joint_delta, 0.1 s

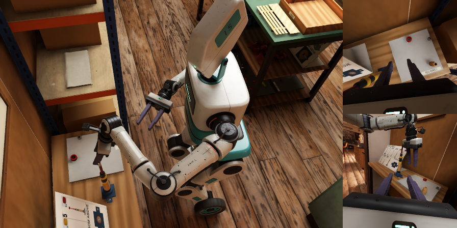R joints -19 35 -30 141 -144 21 -18, 342 6 140, 60 80 -10, 80 -60 0, 52. L joints 89 36 -83 98 -108 85 58, 562 150 143, 35 -2 -94, -7 -100 -1, 52. Torso joints 254. Base. Camera 387 796 1311, -12 -58 -81, -99 14 5

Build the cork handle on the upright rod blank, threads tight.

R501502500500502499500500 L484414491362487461434500 B500500500
